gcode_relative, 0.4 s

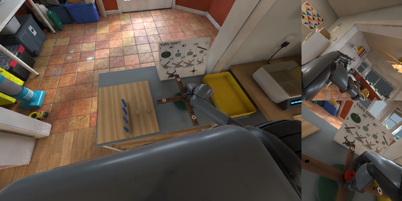R 457 -366 100, 1 1 -100, 97 -25 0, 30, tips 16 19 124, 25 66 125, 6 65 125, -14 42 57. L 436 459 773, 99 -13 1, -13 -96 -24, 96, tips 17 13 122, 29 -106 123, 6 -107 125, -18 -107 121. Base. Head -13 62. Camera 113 -16 777, 46 -11 -88, -23 -97 0

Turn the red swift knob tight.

T1 G91 G1 X-0.3 Y-1.6 Z-0.2 A0.0 B0.3 C-51.5 S15.5
